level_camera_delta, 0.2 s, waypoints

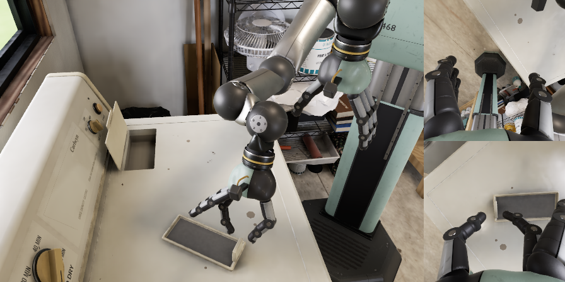R 60 581 426, -17 92 -36, -90 1 44, 30, tips 0 -25 145, 23 103 129, 0 23 146, -23 103 129. L 240 403 558, 0 100 0, -79 0 61, 126, tips 0 76 145, 23 -74 147, 0 -74 147, -23 -74 147. Camera 660, 0 63 78, 100 0 0

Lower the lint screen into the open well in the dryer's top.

R499501501500500500499t500500500i500500499m500500500r500500499 L499500501500500500500
